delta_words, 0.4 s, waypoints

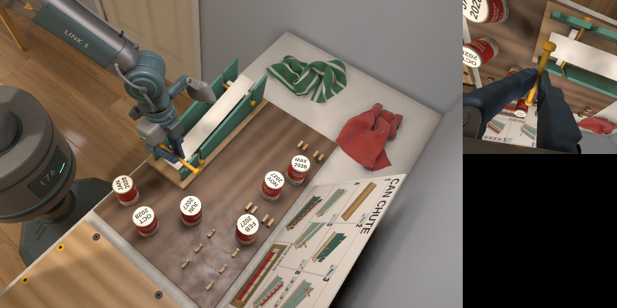R -101 738 434, 17 98 -14, 62 0 79, 7. Base. Camera 885, 4 86 51, 100 -5 0

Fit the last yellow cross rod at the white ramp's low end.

R left 27 down 32 away 41 tipaway 0 close 6 B500500500
